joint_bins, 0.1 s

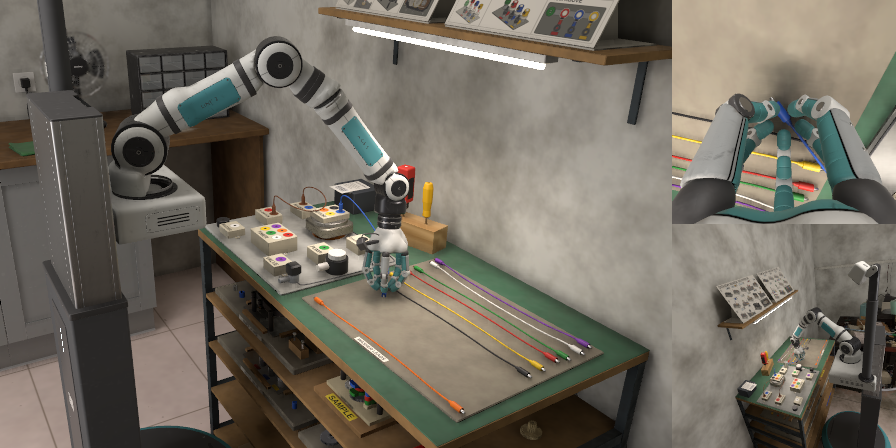R joints 22 53 90 -15 41 -59, 571 -256 31, -12 -14 -98, 65 73 -18, 27, tips 0 -21 146, 20 -7 147, 13 18 147, -13 18 147, -20 -7 147. Torso joints 750. Base. Camera -353 -1459 817, 50 78 -38, 85 -53 2

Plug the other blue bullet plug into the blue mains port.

128 129 128 128 128 128 45 128 128 128 128 128 128 128 128 128 128 128 128 128 128 128 128 128 128 128
